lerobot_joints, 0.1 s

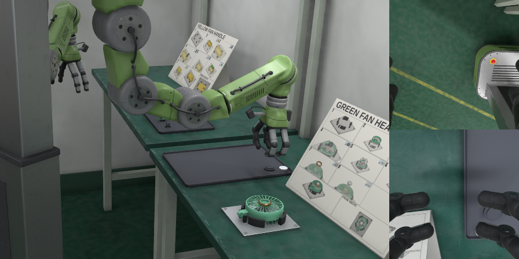R joints 22 10 47 54 115 155 33, 518 -368 94, -7 4 -100, 50 86 -1, 45, tips 19 -30 131, 18 30 131, -18 30 131, -18 -30 131. L joints 35 -21 85 53 109 160 164, 406 426 156, 0 0 -100, 0 -100 0, 126, tips 18 74 147, 18 -74 147, -18 -74 147, -18 74 147. Torso joints 712. Base. Camera -843 -1190 745, 73 59 -35, 64 -76 5
{"right_j1.pos": 21.6, "right_j2.pos": 9.9, "right_j3.pos": 46.9, "right_j4.pos": 54.0, "right_j5.pos": 114.7, "right_j6.pos": 154.7, "right_j7.pos": 33.1, "right_grip.pos": 35, "right_thumb_x.pos": 18.6, "right_thumb_y.pos": -30.5, "right_thumb_z.pos": 130.8, "right_index_x.pos": 18.4, "right_index_y.pos": 30.2, "right_index_z.pos": 130.8, "right_middle_x.pos": -18.4, "right_middle_y.pos": 30.1, "right_middle_z.pos": 130.7, "right_ring_x.pos": -18.4, "right_ring_y.pos": -30.0, "right_ring_z.pos": 131.0, "left_j1.pos": 35.2, "left_j2.pos": -20.5, "left_j3.pos": 85.1, "left_j4.pos": 52.6, "left_j5.pos": 109.1, "left_j6.pos": 160.3, "left_j7.pos": 163.9, "left_grip.pos": 100, "left_thumb_x.pos": 18.4, "left_thumb_y.pos": 74.0, "left_thumb_z.pos": 146.6, "left_index_x.pos": 18.4, "left_index_y.pos": -74.1, "left_index_z.pos": 146.5, "left_middle_x.pos": -18.4, "left_middle_y.pos": -74.1, "left_middle_z.pos": 146.5, "left_ring_x.pos": -18.4, "left_ring_y.pos": 74.1, "left_ring_z.pos": 146.5, "t1.pos": 712.2, "forward.pos": 0.0, "left.pos": 0.0, "turn_left.pos": 0.0}

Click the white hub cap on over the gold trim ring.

{"right_j1.pos": 19.2, "right_j2.pos": 23.4, "right_j3.pos": 31.8, "right_j4.pos": 52.8, "right_j5.pos": 122.7, "right_j6.pos": 145.6, "right_j7.pos": 43.1, "right_grip.pos": 36, "right_thumb_x.pos": 18.6, "right_thumb_y.pos": -30.4, "right_thumb_z.pos": 130.8, "right_index_x.pos": 18.4, "right_index_y.pos": 30.6, "right_index_z.pos": 131.1, "right_middle_x.pos": -18.4, "right_middle_y.pos": 30.3, "right_middle_z.pos": 131.3, "right_ring_x.pos": -18.4, "right_ring_y.pos": -29.9, "right_ring_z.pos": 131.1, "left_j1.pos": 35.2, "left_j2.pos": -20.6, "left_j3.pos": 85.2, "left_j4.pos": 52.5, "left_j5.pos": 109.1, "left_j6.pos": 160.4, "left_j7.pos": 163.9, "left_grip.pos": 100, "left_thumb_x.pos": 18.4, "left_thumb_y.pos": 74.0, "left_thumb_z.pos": 146.6, "left_index_x.pos": 18.4, "left_index_y.pos": -74.1, "left_index_z.pos": 146.5, "left_middle_x.pos": -18.4, "left_middle_y.pos": -74.1, "left_middle_z.pos": 146.5, "left_ring_x.pos": -18.4, "left_ring_y.pos": 74.1, "left_ring_z.pos": 146.5, "t1.pos": 712.2, "forward.pos": 0.1, "left.pos": 0.1, "turn_left.pos": 0.0}
